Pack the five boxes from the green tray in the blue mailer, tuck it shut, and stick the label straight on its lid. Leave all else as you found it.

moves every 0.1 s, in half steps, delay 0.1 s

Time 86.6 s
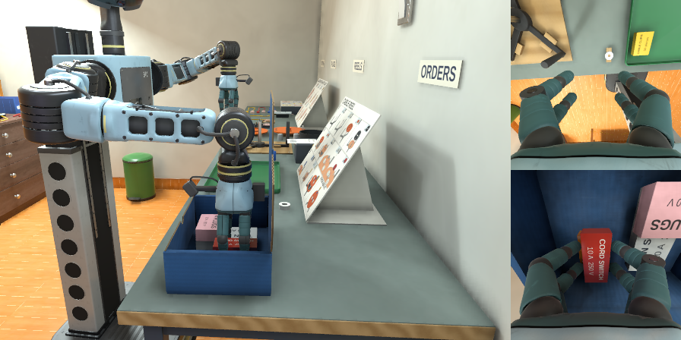C517 R491585401500600500501500600041t519472631i519529631m481529631r481472631e414523402 L473549599500600500487500401060t519538631i519462631m481462631r481538631e422515651

Rr500499500
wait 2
R498470500
R497444507t500494500i500507500m500506500r500494500
R495422536500496500500t500487500i500514500m500514500r500486500
R489418574500490500500
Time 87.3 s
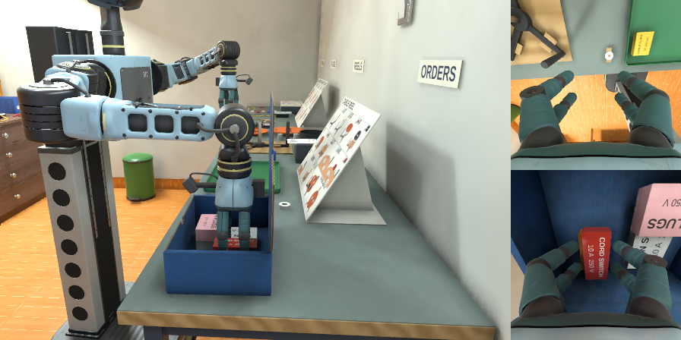C517 R491581401500600500501500600047t519468631i519531631m481531631r481469631e414523401 L474549599500600500487500401060t519538631i519462631m481462631r481538631e422515651

R486428611500478498500
R483442636500466498500
R482456651502458498500r500499500
R484466659502454498500
R483474663502452498500e540496514
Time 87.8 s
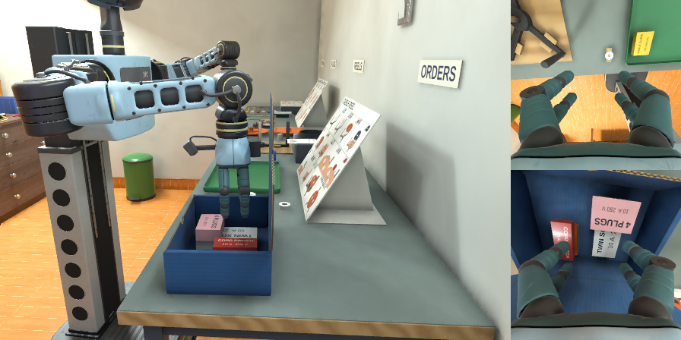C517 R489568420502600499486501599071t519457631i519544631m481544631r481456631e414520401 L473549599500600500487500401060t519538631i519462631m481462631r481538631e422515651

R485480664504452497500e553496522
R487486666504452497500
R487492666504452499500
R490498668504450499500
R492502667504450499500
